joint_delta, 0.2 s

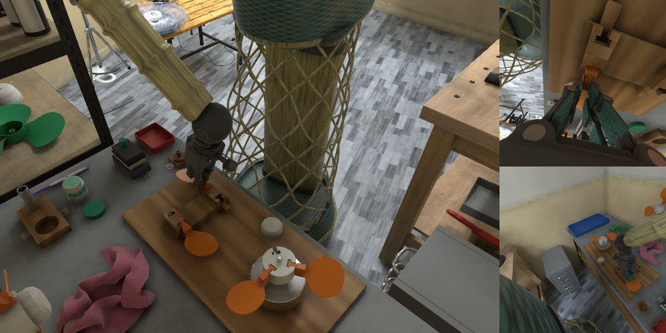R joints 101 3 42 105 -81 -62 -163, 559 17 76, -9 -35 -93, 97 -25 0, 13. Torso joints 830. Base. Camera 1075 486 775, -61 -37 -70, -50 86 -1

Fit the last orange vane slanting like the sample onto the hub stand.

R511503504508507497499495 B500500500
